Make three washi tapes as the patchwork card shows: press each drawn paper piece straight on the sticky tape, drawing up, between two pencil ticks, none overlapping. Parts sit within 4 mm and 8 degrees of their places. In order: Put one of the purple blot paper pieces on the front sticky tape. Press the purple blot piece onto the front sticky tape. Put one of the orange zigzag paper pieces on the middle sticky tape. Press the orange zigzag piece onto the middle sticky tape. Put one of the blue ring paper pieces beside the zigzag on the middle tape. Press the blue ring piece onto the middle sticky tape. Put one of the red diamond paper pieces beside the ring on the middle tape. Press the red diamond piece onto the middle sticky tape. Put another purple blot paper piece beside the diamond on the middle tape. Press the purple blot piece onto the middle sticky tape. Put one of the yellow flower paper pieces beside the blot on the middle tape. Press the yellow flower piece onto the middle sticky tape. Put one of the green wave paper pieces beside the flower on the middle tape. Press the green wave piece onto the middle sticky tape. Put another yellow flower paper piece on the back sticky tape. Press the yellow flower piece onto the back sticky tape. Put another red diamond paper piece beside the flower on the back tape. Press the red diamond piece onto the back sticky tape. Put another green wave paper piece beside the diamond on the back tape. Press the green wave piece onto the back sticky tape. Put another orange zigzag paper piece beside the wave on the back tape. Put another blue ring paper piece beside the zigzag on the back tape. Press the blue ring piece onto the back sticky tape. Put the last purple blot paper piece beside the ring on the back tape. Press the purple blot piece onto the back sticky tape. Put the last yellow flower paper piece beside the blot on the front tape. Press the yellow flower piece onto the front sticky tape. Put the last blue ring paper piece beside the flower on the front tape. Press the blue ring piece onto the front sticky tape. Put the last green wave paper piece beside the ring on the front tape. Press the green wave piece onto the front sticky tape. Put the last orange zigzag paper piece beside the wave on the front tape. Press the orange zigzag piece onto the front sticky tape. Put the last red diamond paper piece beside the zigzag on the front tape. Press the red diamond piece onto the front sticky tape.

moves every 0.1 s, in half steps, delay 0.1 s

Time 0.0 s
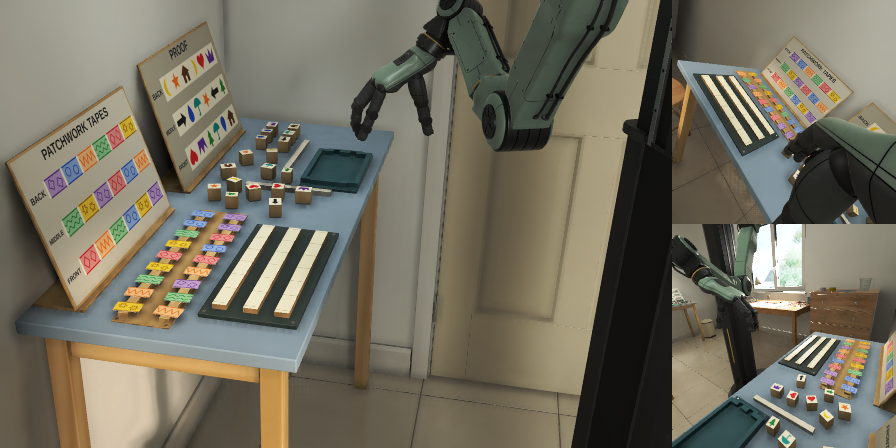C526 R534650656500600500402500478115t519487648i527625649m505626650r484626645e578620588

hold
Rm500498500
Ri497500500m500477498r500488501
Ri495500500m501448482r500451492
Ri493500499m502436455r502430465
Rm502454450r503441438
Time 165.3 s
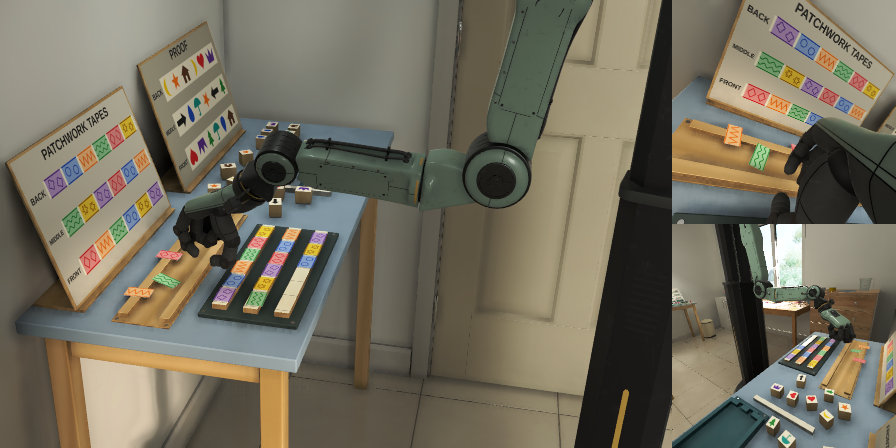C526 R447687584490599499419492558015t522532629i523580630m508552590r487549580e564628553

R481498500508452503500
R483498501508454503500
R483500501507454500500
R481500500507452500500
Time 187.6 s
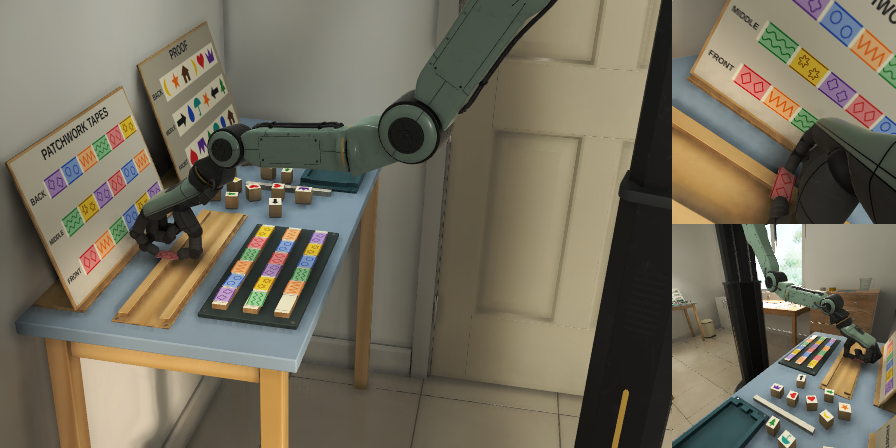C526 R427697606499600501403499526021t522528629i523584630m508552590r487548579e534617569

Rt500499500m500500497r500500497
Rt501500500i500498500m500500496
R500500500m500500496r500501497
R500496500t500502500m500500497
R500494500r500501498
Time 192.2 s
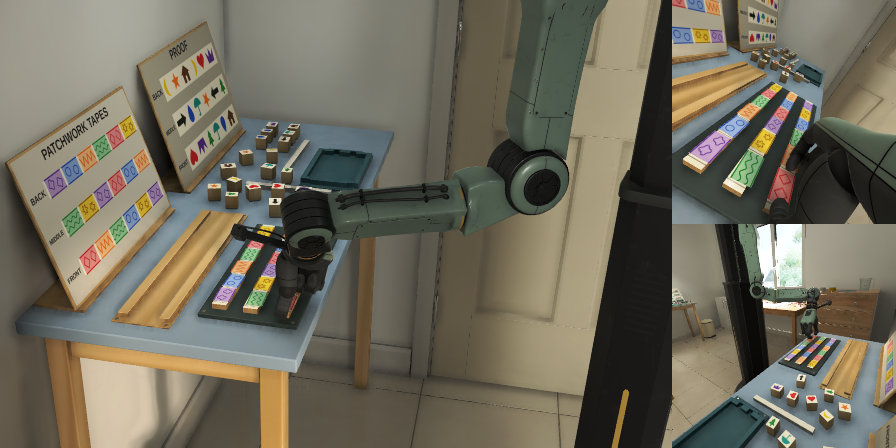C526 R484695562483598504521499598024t522526628i523586630m508552583r487550574e575629549

hold
R500498500501502498500
R500490500502502497500
R500488500502500497500t500501500m500500502r500500501
R500492500i500499500m500500504r500499503
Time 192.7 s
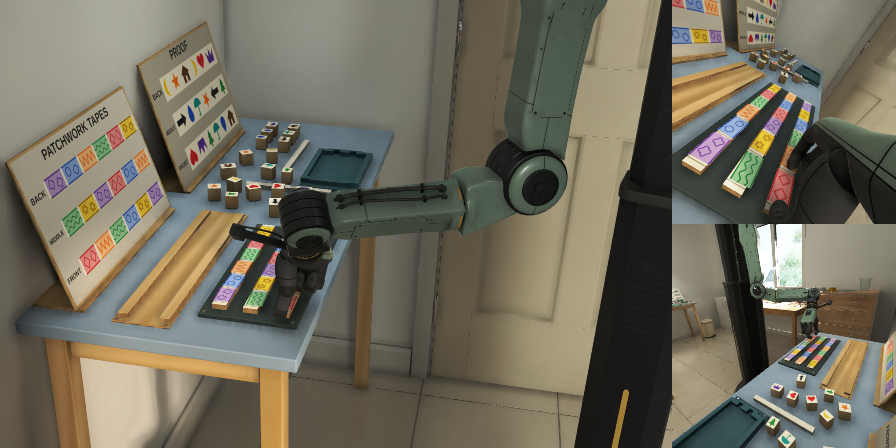C526 R484694562484599505522498598028t522524628i522589630m508552583r487550574e574629549

R500498500501500498500m500500505r500499504
Rr500499504
R500500500
R500498514501500496500m500500501
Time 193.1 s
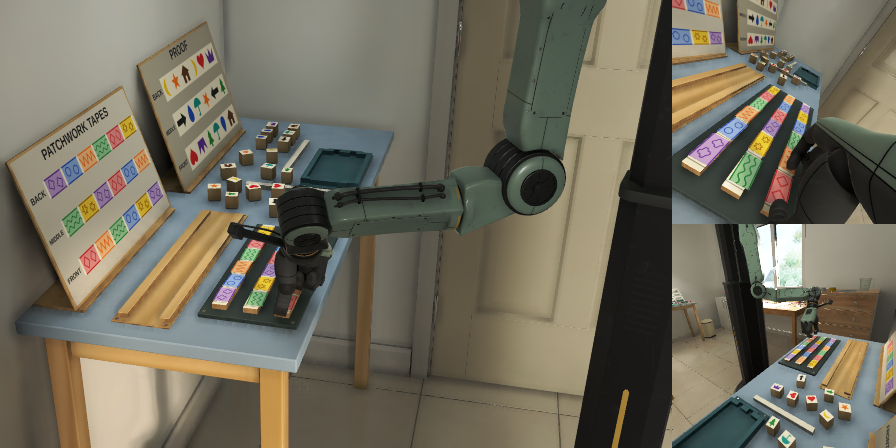C526 R484693562485599506521497598026t522525628i522588630m508552588r487548578e573629548

R503498543502500489500
R505500551503502488500
R502504530503502492500
R500508507
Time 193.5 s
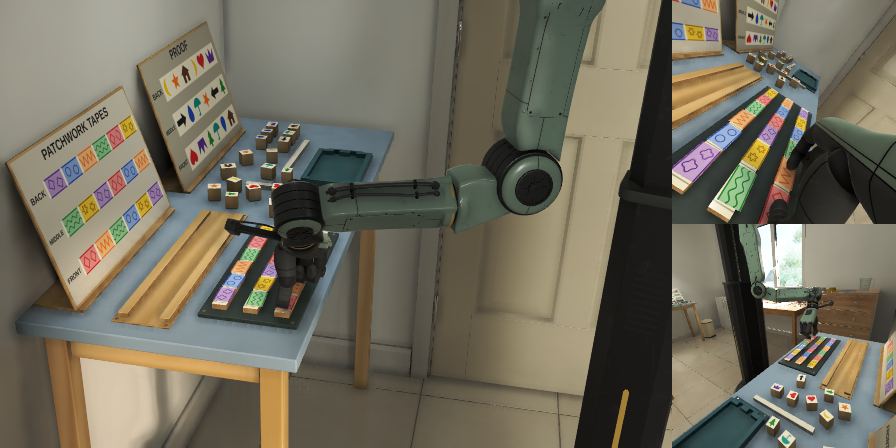C526 R485693569491599507522495598026t522525628i522588630m508552589r487548579e572629548

R501512498
R501510498
Rt500500501
hold
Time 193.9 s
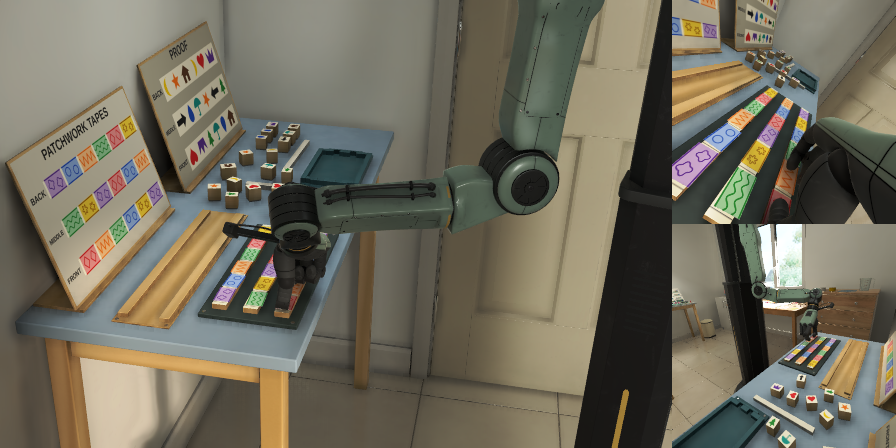C526 R485694570493599508522494597026t522525628i522588630m508552589r487548579e571629548

hold
R495480497501498498500t499495504i499503503
R488454492501494498500t499490510i498506508
R475438484499490497500t497489513i498508512
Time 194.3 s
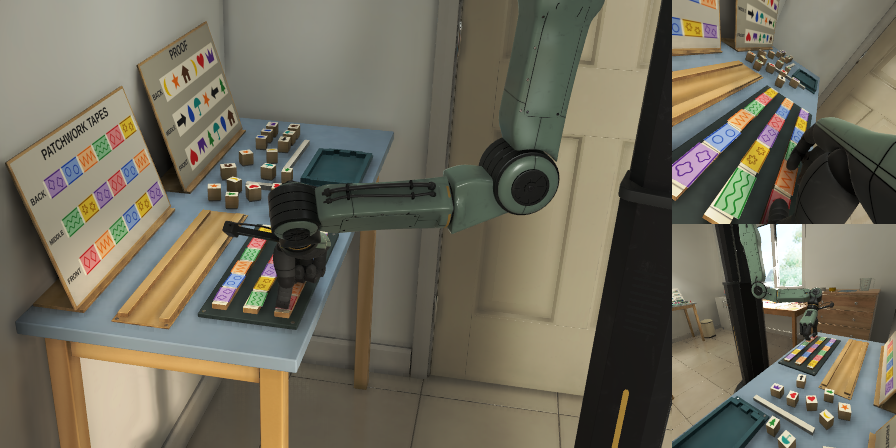C526 R485693569493599507521494598027t522524629i522589631m508552589r487548579e571629548

R467436478498488496500t498492514i499506514
R456434472498486496500t499497509i500503509
R451436468498484496500i499503505
R448440466496482495500
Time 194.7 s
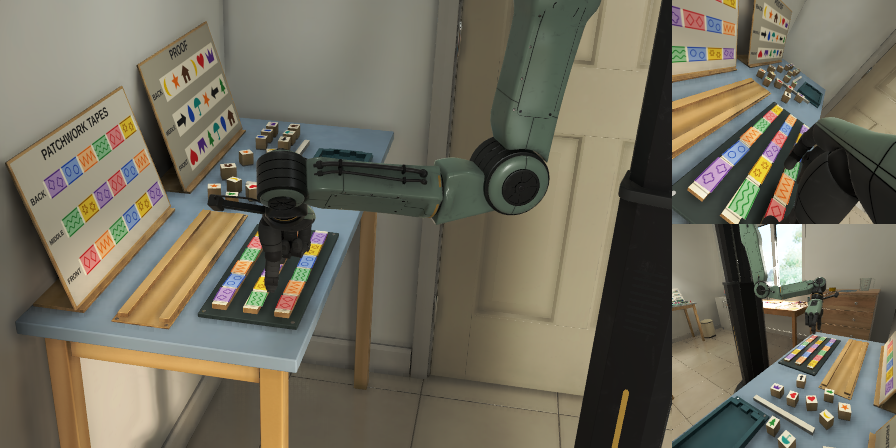C526 R478679565494600506512495599044t519512646i520598647m508552589r487548579e566628547

R446444465496480495500
R446448465496480495500t500498500i500501500
R450452467496482495500
R454460472497484498500
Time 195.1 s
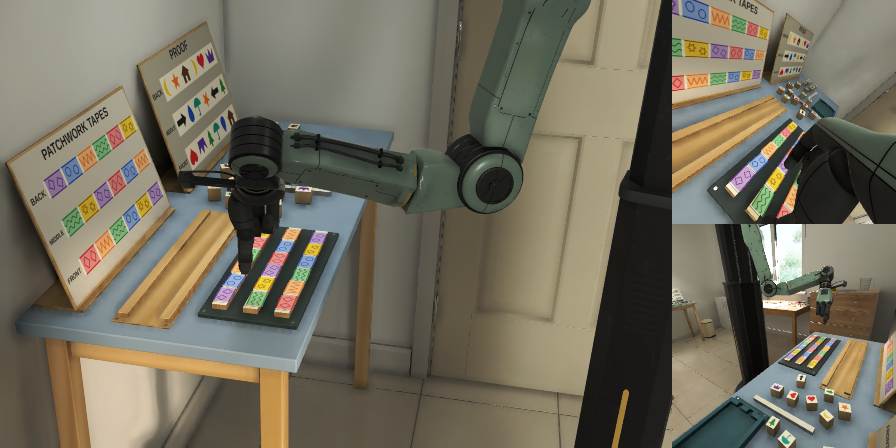C526 R466666557498600503498497600044t519513647i519600648m508552589r487548579e555626544

R463468476497486498500
R473476483497490498500
R483486489498494499500
R492494495
